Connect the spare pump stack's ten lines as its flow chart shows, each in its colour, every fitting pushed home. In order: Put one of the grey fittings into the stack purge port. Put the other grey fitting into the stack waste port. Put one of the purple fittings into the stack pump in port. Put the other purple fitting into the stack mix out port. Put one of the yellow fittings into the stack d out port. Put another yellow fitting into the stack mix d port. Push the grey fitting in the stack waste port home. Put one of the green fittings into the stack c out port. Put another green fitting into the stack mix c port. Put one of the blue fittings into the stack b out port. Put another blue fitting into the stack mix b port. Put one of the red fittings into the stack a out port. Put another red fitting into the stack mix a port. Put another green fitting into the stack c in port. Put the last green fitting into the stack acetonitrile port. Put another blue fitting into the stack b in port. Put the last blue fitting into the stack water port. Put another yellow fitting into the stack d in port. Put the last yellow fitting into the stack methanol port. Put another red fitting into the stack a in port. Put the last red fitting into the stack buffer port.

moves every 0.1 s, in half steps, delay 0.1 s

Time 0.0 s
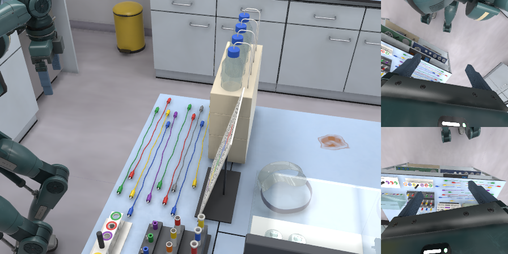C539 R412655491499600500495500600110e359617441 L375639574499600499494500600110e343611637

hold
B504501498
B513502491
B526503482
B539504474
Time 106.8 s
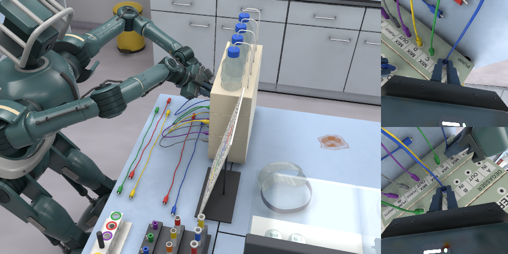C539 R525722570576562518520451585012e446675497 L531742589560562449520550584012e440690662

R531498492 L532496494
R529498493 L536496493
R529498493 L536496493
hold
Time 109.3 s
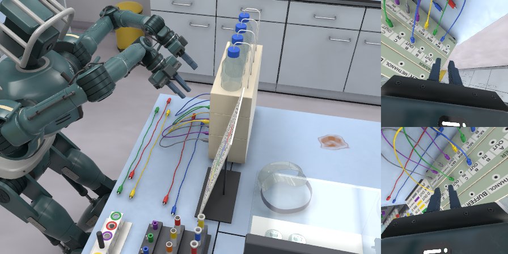C539 R500710551566572478563463569020e439657493 L508713603569570480492535593019e423693670

R482516395493534512500 L477498486514476503500
R481518396493534512500 L477498486514478503500
R481518396493534512500 L475498487514478503500e540460474
R480518399493534512500 L476498489514476503500
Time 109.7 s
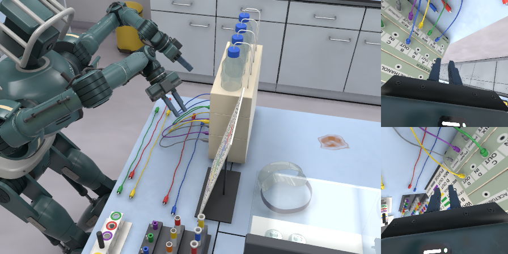C539 R495714527551575458581472551020e438656483 L503713600568573500474524594019e432687666

R480516399493534512500 L476498489514476503500
R480516399493534512500 L475500487514476503500
R478516400493534512500 L475498487514476503500
R478516400492536510500 L475498487514476503500
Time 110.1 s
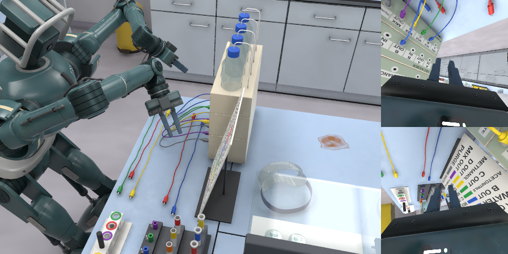C539 R491718505532576444594482529020e438657472 L497712597565573521457513589019e441678659

R481520408494534509500 L477498486512478504500
R481526415495532510500 L478498488512480504500e530458454
R484538434495530510500 L483498492509486503500e517460463
R488552451494528509500 L487498494506490501500e510472475
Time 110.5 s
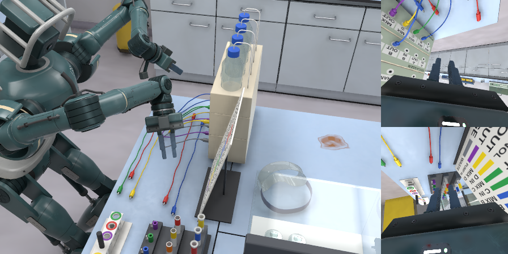C539 R486722484510575435599491505020e437660463 L492712595558571538442503582019e450669648

R493566474495524508500 L493500497503494501500e506486484
R494576490495522508500
R496576498496520505500
R498568501498516504500
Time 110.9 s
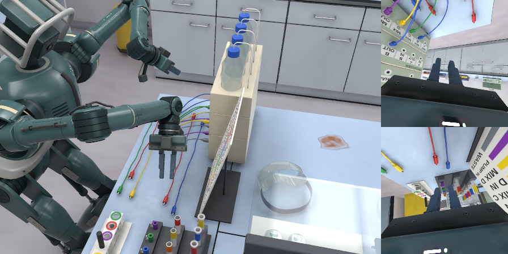C539 R484736477492572431599497485020e441669463 L490711594556570544438500579019e452665645

R497556499498512504500
R498538501498508504500
R500520500
R500506500500502500500
